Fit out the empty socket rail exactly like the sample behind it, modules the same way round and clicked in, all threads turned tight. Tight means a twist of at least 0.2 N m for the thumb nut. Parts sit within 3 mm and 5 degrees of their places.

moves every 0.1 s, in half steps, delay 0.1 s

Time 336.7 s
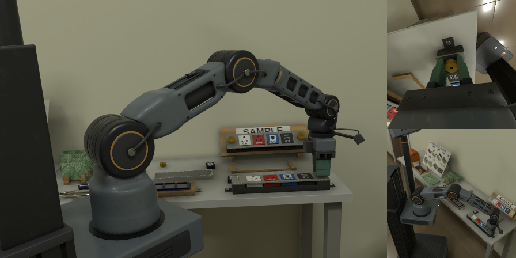C514 R588604516500600500484500401025e522521475

R500500500502620501500
R499500502500622500500
R499500502500622500500
R501500503500622500500
R501500503503622499500
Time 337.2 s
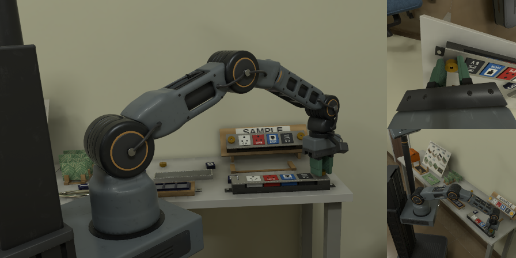C514 R588604516500600500402500482025e522521475

R501500503503622499500
R501500503500622500500
R502500501500620500500
R502500501501620498500
R502500501501622498500
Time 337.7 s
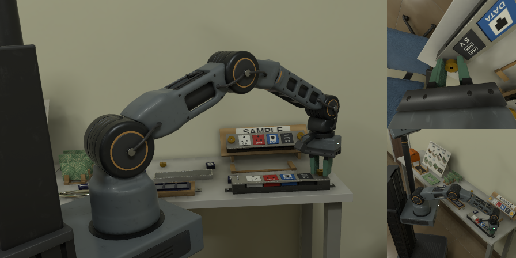C514 R588604516499600500432500573025e522521475

R502500501501622498500
R502500501501622498500
R502500501500622500500
R502500501502622501500
R502500501501622498500
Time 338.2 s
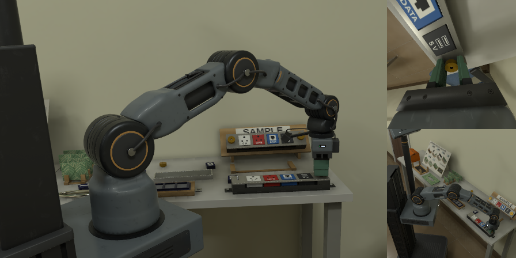C514 R588604516500600500536500593025e522521475

R502500501501622498500
R502500501501620498500
R502500501503620499500
R502500501503622499500
R500500500501622498500
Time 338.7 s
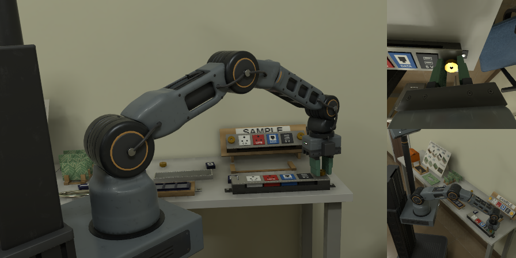C514 R588604516500600500600500509025e522522475

R500500500500616500500
R500500500500588500500
R500500500500554500510
R500500500500524500500
hold
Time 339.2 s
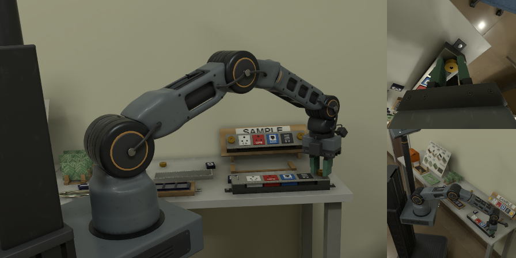C514 R588604516500600500569500428025e522521475

hold
R500500500500500500500
hold
R500500500500492500500
R500500500500450500500
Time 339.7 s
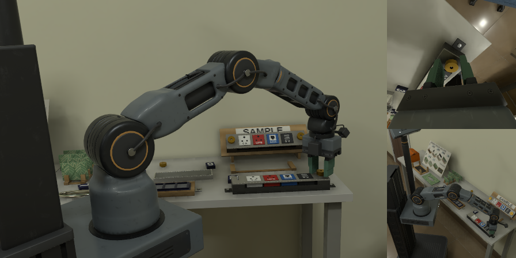C514 R588604516500600500569500427035e522521475

R500500500500406500500
R500500500500384500500
R500500500500378500500
R500500500500378500500
R500500500500378500500
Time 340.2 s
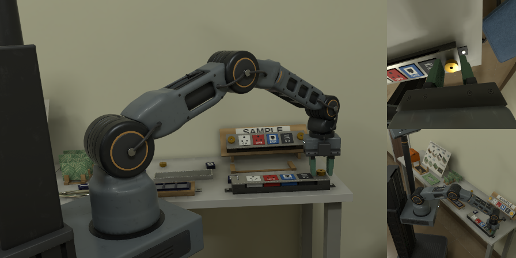C514 R588604516500600500600500509035e522521475

R500500500500378500500
R500500500500380500500
R500500500500380500500
R500500500498378499500
R500500500498378499500
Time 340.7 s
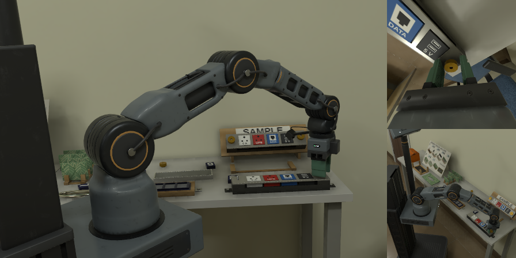C514 R588605516500600500546500589035e522521475

R500500500500378500500
R500500500500380500500
R500500500500380500500
R500498500500378500500
R500500500500378500500
